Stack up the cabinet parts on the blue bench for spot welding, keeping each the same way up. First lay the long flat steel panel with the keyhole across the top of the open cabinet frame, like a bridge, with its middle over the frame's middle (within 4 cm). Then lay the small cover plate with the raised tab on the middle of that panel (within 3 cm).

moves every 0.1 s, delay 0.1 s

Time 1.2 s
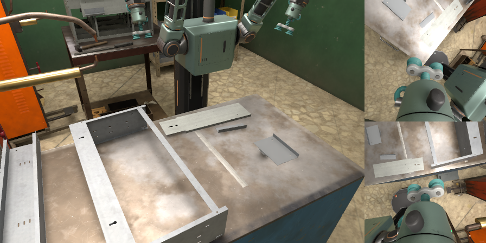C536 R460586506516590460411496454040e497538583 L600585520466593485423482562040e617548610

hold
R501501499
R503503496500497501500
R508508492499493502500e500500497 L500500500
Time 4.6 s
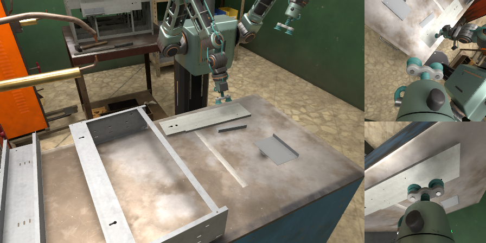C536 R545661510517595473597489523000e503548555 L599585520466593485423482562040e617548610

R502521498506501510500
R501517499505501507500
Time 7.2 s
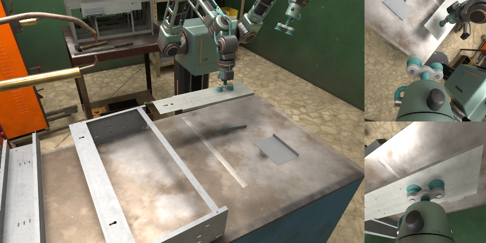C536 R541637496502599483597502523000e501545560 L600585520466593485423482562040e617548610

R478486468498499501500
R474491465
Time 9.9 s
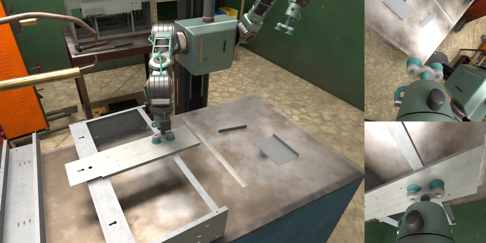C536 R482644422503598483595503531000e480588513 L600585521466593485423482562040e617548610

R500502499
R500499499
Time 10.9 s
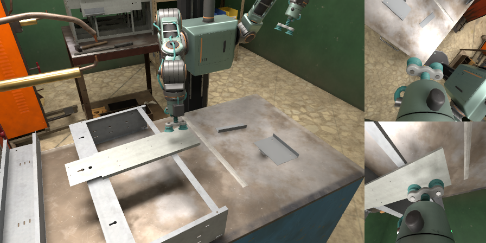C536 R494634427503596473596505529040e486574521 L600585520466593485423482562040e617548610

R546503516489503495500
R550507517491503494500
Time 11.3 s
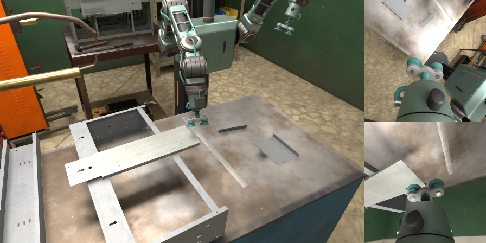C536 R514635433508591459597502524040e492565530 L600585520466593485424482562040e617548610

R551515517501502494500
R551517517502502494500
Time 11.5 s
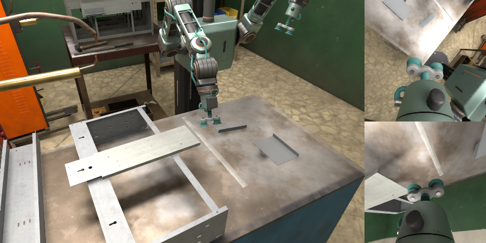C536 R525638437512589456597498523040e495564531 L600585520466593485423482562040e617548610

R551518517502502494500
R551518517502502494500
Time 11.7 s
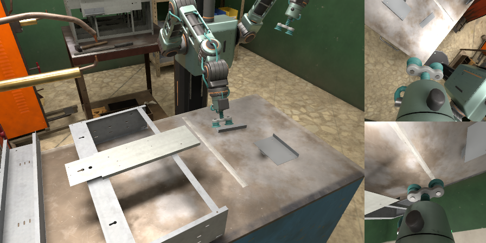C536 R536641441515589457598494521040e500565531 L600585520466593485423482562040e617548610

R550518517503502494500
R549520517503502494500
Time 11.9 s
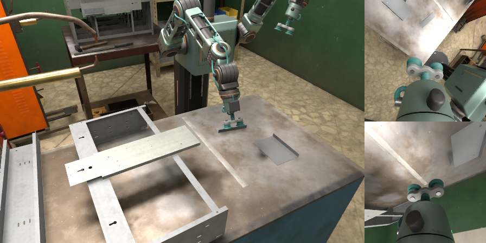C536 R547645444518589458598490519040e504567531 L600585520466593485423482562040e617548610

R549521517502502494500
R548522517502502495500
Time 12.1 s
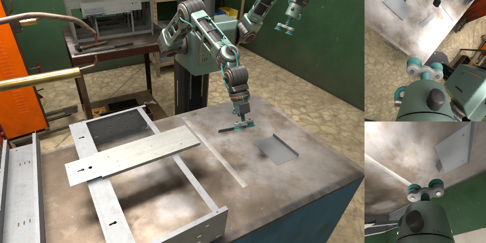C536 R557649447521589460597485517040e509570530 L600585520466593485423482562040e617548610

R546522516502501495500
R541521515502501496500
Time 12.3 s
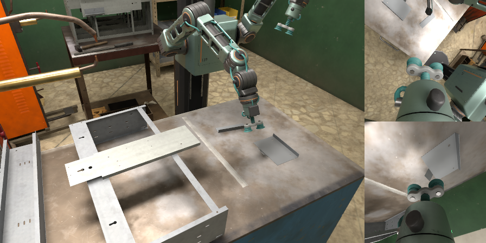C536 R568654451523589461597481516040e514574530 L600585520466593485423482562040e617548610

R531517511501500497500
R520511507501500498500
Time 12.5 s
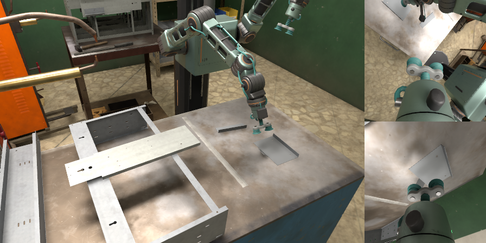C536 R577659454526589462597478514040e519578529 L600585520466593485423482562040e617548610

R510506504
hold
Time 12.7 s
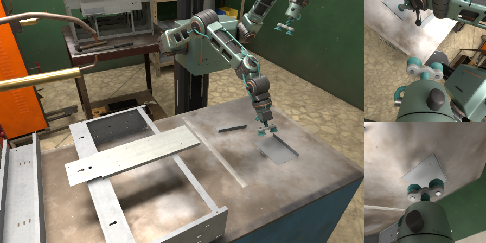C536 R581661456527589463596477514040e521580529 L600585520466593485423482562040e617548610

hold
hold
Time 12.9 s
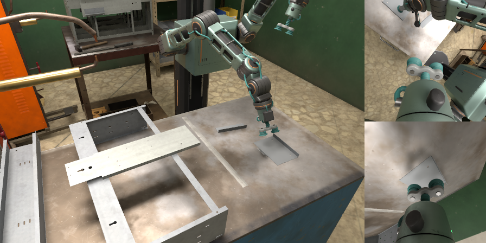C536 R582662456527589463596477514040e522581529 L600585520466593485423482562040e617548610

R501506498503500503460
R502513496507500507500
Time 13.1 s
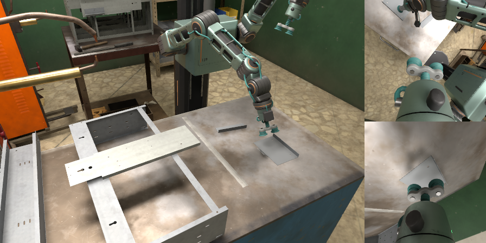C536 R582662456527589463596477514040e522581529 L600585520466593485423482562040e617548610

R503519495510500510500
R503520496510501511500
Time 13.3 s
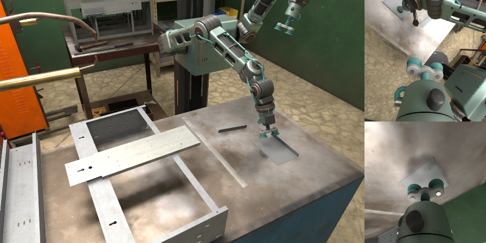C536 R583665455521593469598482513000e524585528 L600585520466593485423482562040e617548610

R502517497508501510500
R502514500506500507500
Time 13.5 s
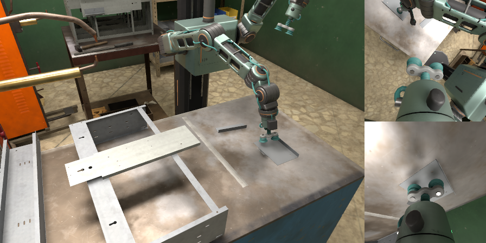C536 R583670454513596476599489511000e529593527 L600585520466593485423482562040e617548610

R500512501504500504500
R499511500501500501500
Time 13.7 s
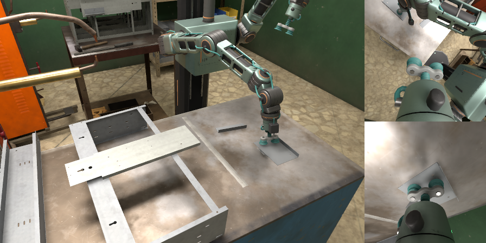C536 R584672454509598480599493511000e532599526 L600585520466593485423482562040e617548610

R500508500
R500503500
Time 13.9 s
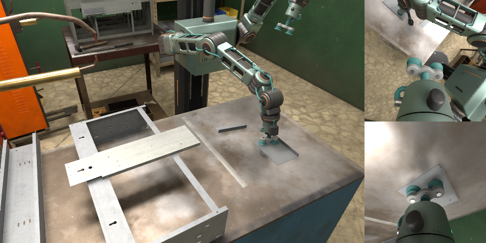C536 R584674454509598480599493510000e532601526 L600585520466593485423482562040e617548610

R500497500
R500491499
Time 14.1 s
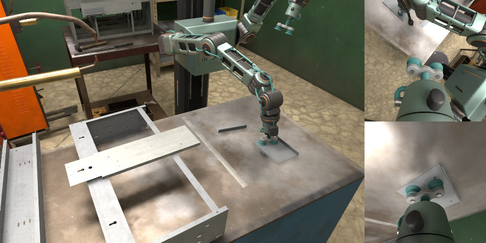C536 R584675454509598481599493510000e532602526 L600585520466593485423482562040e617548610

R500481499
R500473500
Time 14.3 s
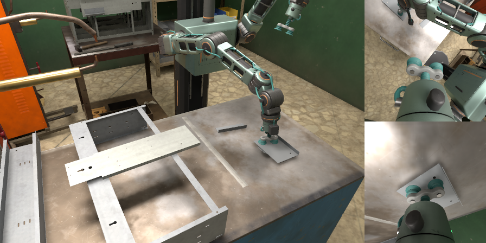C536 R584672454508598481599493510000e532601526 L600585520466593485423482562040e617548610

R500469500
R500473499
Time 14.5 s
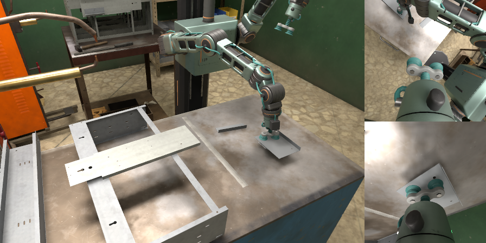C536 R584666454509598481599493510000e532598527 L600585520466593485423482562040e617548610

R501484499
R501494499
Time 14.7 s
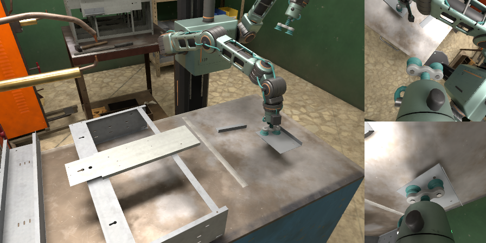C536 R583661454509598481599493510000e532596528 L600585520466593485423482562040e617548610

hold
hold
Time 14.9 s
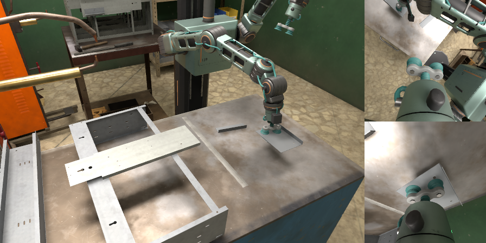C536 R584660454509598481599493510000e532595528 L600585520466593485423482562040e617548610

R492496498
R482492494498500499500
